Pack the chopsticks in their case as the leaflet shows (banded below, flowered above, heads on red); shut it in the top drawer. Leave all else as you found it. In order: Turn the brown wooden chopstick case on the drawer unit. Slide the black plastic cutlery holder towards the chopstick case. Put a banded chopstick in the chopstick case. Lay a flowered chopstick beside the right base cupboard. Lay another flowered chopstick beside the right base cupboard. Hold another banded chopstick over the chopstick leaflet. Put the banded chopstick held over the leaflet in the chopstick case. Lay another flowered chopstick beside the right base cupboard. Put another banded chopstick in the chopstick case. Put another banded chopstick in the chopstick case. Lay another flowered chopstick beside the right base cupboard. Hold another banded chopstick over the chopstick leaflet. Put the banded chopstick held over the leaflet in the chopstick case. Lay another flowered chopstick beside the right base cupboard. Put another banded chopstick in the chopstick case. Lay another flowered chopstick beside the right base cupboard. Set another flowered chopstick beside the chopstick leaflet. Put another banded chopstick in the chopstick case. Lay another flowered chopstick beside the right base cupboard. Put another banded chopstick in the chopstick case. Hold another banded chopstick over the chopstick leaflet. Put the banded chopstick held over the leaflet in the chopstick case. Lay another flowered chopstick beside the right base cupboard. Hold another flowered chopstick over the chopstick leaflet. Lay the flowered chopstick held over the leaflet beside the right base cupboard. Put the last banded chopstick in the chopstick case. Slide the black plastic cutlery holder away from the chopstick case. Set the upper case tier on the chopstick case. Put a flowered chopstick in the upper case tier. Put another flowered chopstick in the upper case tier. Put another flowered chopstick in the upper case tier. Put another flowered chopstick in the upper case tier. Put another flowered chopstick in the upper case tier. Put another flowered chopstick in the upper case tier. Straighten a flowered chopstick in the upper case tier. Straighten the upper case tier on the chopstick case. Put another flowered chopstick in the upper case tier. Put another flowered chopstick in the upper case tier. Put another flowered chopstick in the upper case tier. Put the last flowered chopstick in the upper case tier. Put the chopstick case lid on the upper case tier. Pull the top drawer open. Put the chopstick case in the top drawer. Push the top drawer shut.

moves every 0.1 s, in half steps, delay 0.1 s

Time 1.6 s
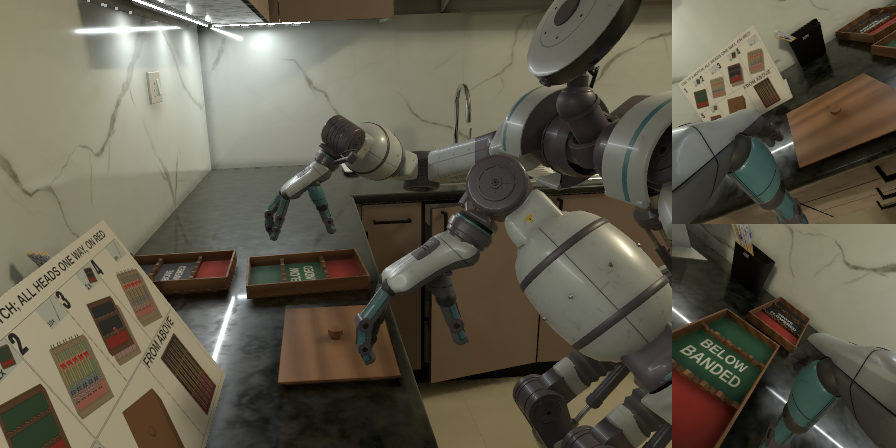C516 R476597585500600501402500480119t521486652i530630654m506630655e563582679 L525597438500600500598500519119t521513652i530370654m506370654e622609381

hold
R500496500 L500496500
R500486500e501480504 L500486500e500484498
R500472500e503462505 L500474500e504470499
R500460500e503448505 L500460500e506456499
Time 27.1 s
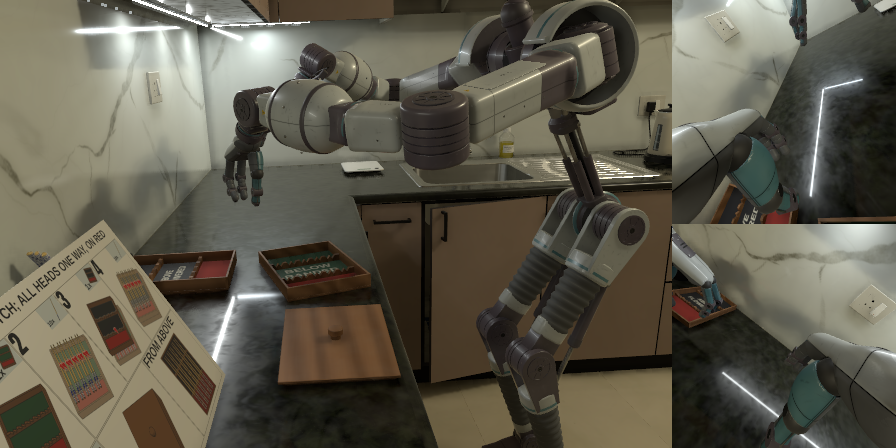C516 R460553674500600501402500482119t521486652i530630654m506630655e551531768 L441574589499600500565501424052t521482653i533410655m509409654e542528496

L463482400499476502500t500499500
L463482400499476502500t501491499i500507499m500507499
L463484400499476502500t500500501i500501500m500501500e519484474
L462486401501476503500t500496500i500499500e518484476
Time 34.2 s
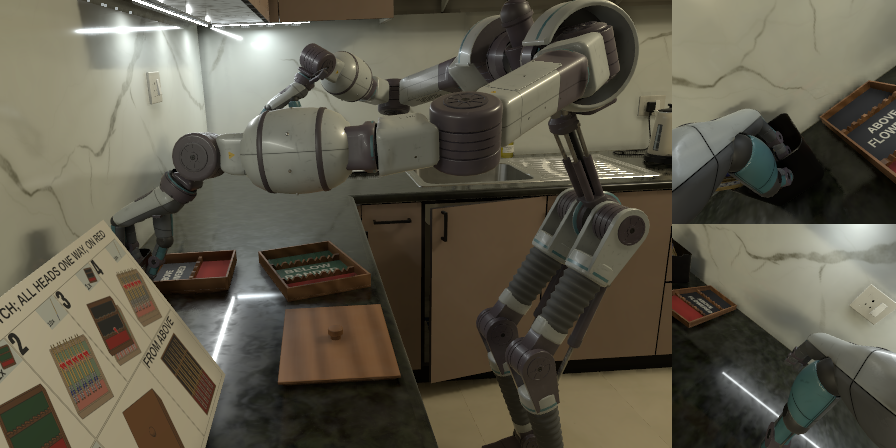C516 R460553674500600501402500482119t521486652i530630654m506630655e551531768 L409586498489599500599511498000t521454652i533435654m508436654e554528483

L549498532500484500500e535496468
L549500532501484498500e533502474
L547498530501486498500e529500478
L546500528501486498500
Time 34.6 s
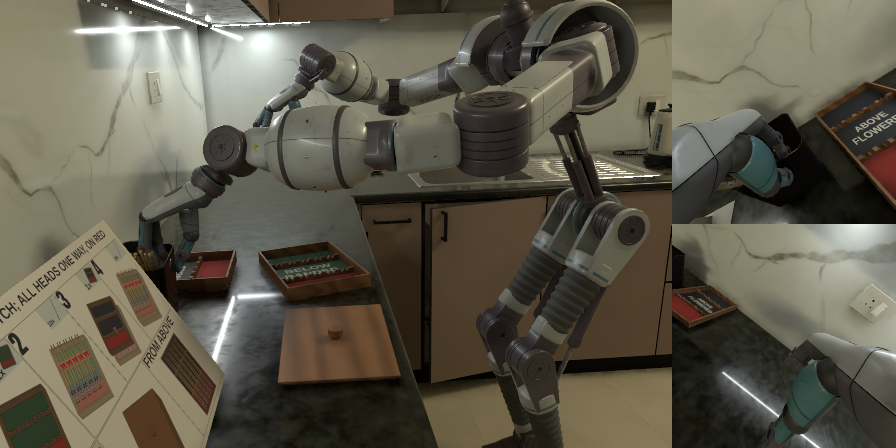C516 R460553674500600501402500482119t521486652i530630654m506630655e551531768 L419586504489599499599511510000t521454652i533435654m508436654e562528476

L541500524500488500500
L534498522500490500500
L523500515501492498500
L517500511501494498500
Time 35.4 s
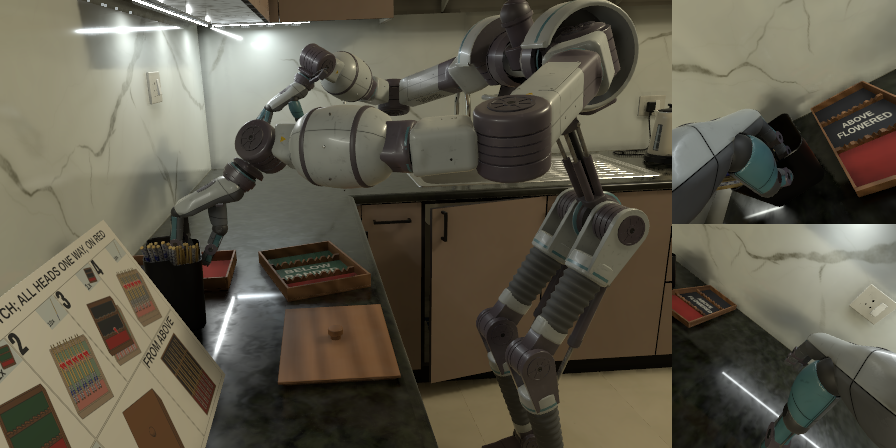C516 R460553674500600501402500482119t521486652i530630654m506630655e551531768 L430586511489599498597511521000t521454652i533435654m508436654e569529471

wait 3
Lt500494498i499502499m500503498
Lt499500500i500501500m500501500
Lt500501500i500499500m500499500
hold
Lt500500499i500498500m500499500
Lt500501500m500498500
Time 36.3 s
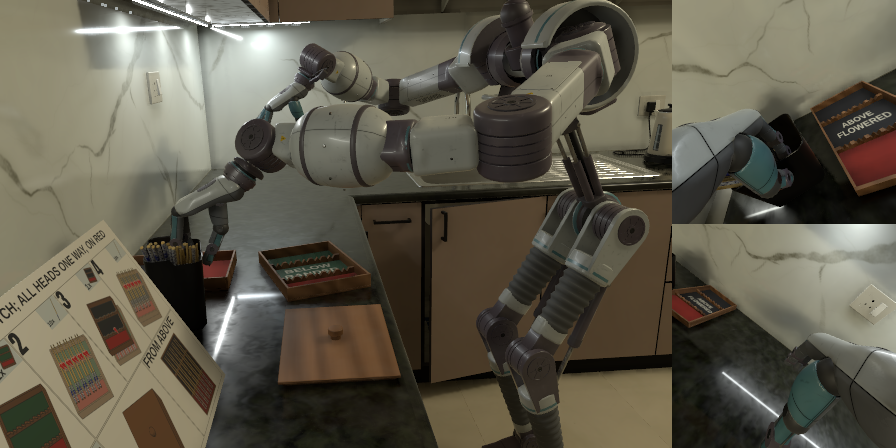C516 R460553674500600501402500482119t521486652i530630654m506630655e551531768 L431586511490599498597511521002t521456653i533434654m509434654e569529471

Lt500505500i500495500m500495500
Lt500510500i500489500m500488500
Lt500513500i500487500m500487500
Lt500508501
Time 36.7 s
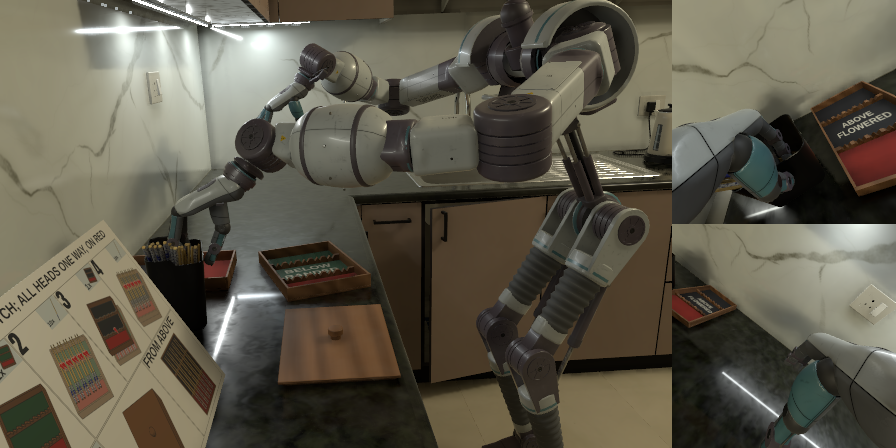C516 R460553674500600501402500482119t521486652i530630654m506630655e551531768 L431586511490599498597511521016t521463652i533426654m509426654e569529471

Lt500502501m500495501
Lt500498500
Lt500497500
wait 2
L500490500
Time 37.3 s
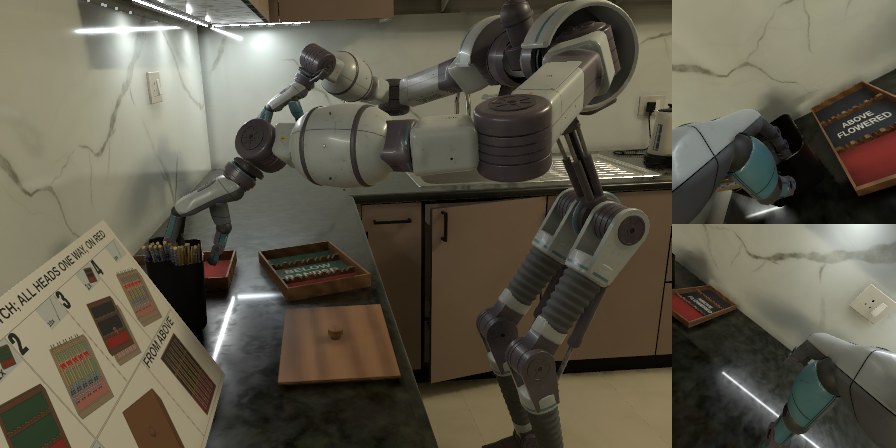C516 R460553674500600501402500482119t521486652i530630654m506630655e551531768 L431586511490599498597511521027t521466653i533419654m509419655e569529471

L500478500
L500466500
L500460500
L499448502e495474497
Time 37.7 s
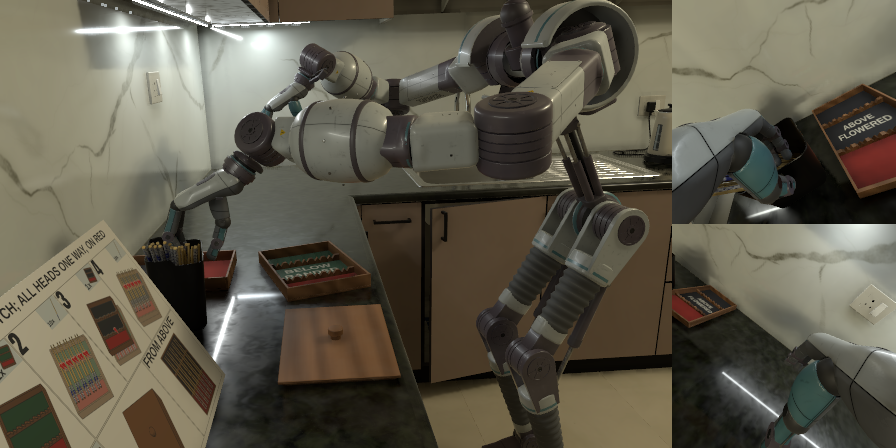C516 R460553674500600501402500482119t521486652i530630654m506630655e551531768 L431582511490599498597511521026t521466653i533419654m509419655e569528471

L499440502e496468495
L500438500
L500448500
L500460500
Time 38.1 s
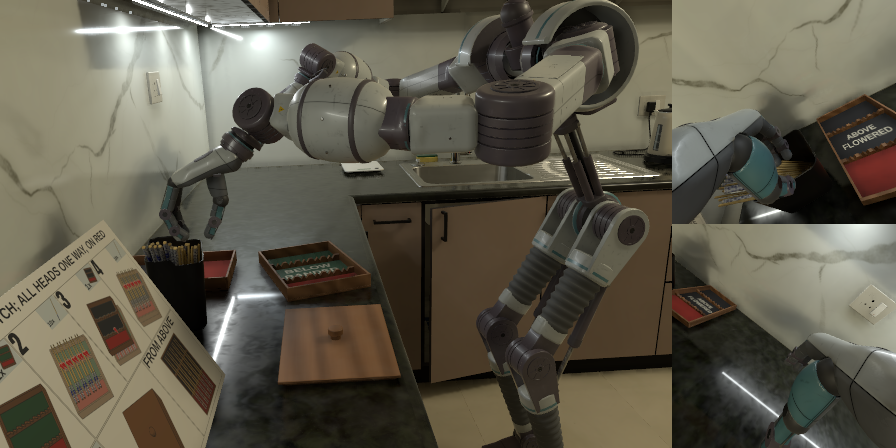C516 R460553674500600501402501482119t521486652i530630654m506630655e551531768 L431571511489599498597511521026t521466653i533419654m509419655e568522470

L499472502
L500482500
L500488500
hold
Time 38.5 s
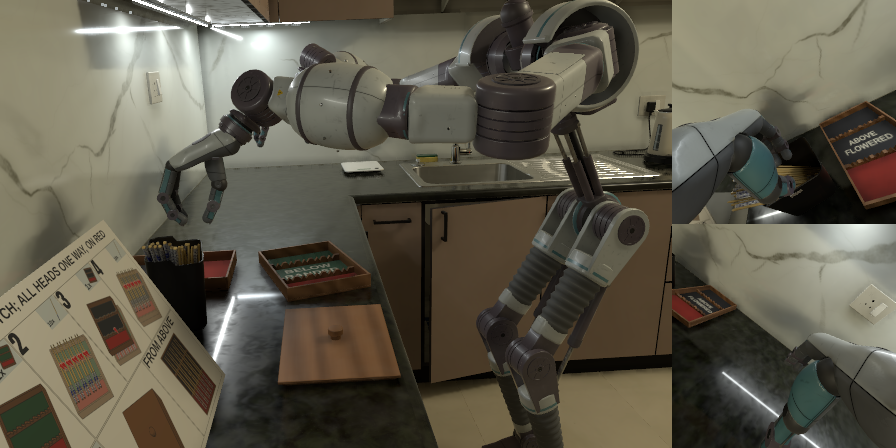C516 R460553674500600501402500482119t521486652i530630654m506630655e551531768 L431564511490599498597511521026t521466653i533419654m509419655e568520470

hold
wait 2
Lt500505501i500493502m500504497
Lt500519503i497478504m499518482
L500500500500498500500t500536502i495463502m499526461
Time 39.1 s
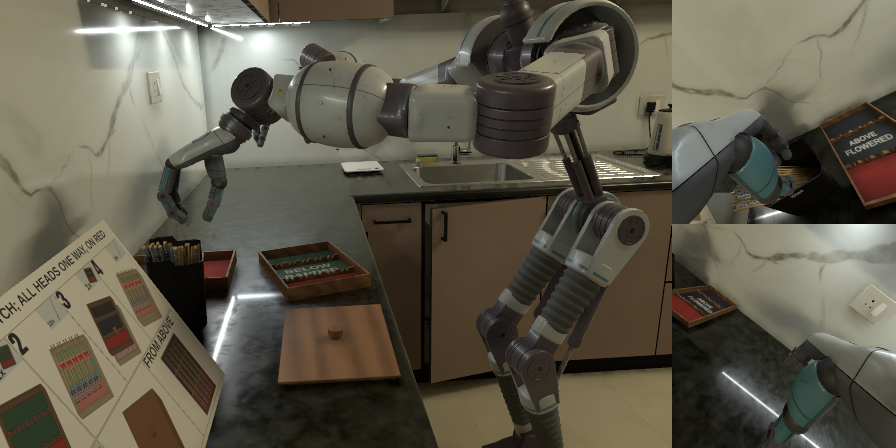C516 R460553674500600501402500482119t521486652i530630654m506630655e551531768 L431563511490599498597511521027t521466653i533418655m509420654e568520470

Lt501539498i491461497m499521447
Lt500530496i493473495m501510462
Lt500517497i493487496m501500478
Lm501499491
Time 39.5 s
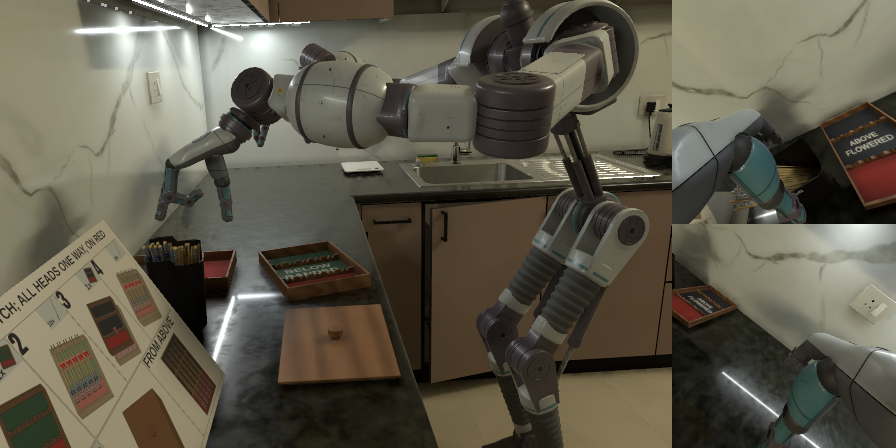C516 R460553674500600501402500482119t521486652i530630654m506630655e551531768 L431563511490599498597511522075t521506654i526375655m508446602e568520470

hold
L500496496497502501500t500495501i499501500
L501476472484504502500t500491501i499505501
L503454444472506506500t500488501i499508502
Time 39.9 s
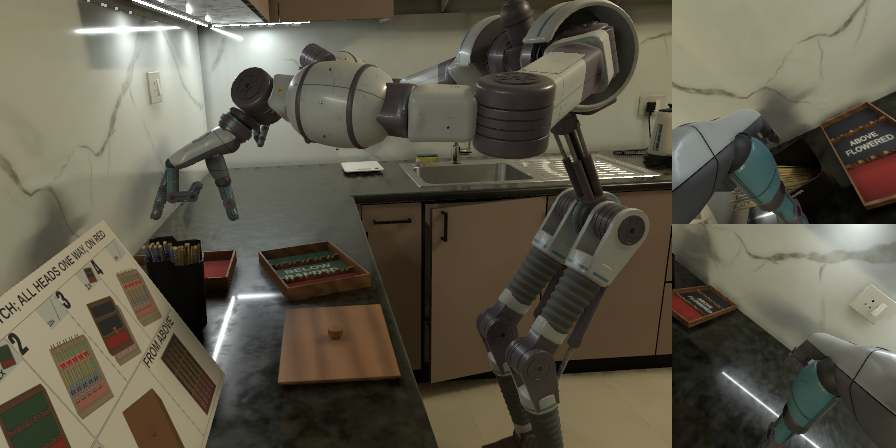C516 R460553674500600501402500482119t521486652i530630654m506630655e551531768 L431563511490599497597511521084t521512652i522371653m509445593e568520470

L505444429465506506500t500489500i500509501e519462481
L507448426463506505500t500489500i500510501
L507452426463504505500t500489500i500511500
L506460428463504505500t500490499i500510500
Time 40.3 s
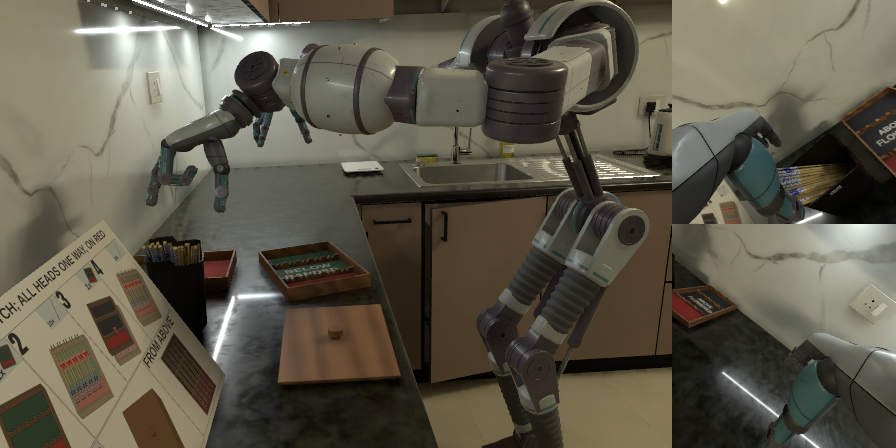C516 R460553674500600501402500482119t521486652i530630654m506630655e551531768 L431553497485596476597519514064t521498653i521382655m509445593e571514467

L505462427463504502500t500490494i500511499
L503466428463504502500t502488486i501511494
L504472428463502502500t502489483i501511488e514482490
L503476428463502502500i503510484
